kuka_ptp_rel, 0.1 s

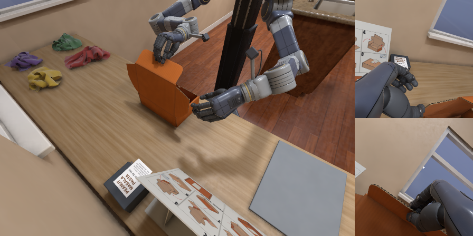R joints 18 69 -78 97 -13 -68 74, 632 11 284, 78 9 -62, 61 8 78, 0, tips 15 40 124, 21 52 126, 4 51 123, -13 49 122, -27 49 109. L joints 41 71 -48 53 94 -63 17, 690 235 246, 7 -83 -56, -100 -8 0, 37, tips 15 -21 125, 21 -72 125, 4 -72 125, -12 -73 122, -27 -75 109. Torso joints 599. Base. Camera 1012 433 638, -45 -42 -79, -66 75 -2

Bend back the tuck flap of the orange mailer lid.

R: PTP_REL {A1 0.24, A2 -1.80, A3 -1.50, A4 -0.23, A5 -5.00, A6 0.31, A7 2.57}
L: PTP_REL {A1 0.10, A2 -0.19, A3 -0.03, A4 0.16, A5 -0.03, A6 0.06, A7 -0.07}
L: GRIP(36.4)
SET_torso({t1 1.5})
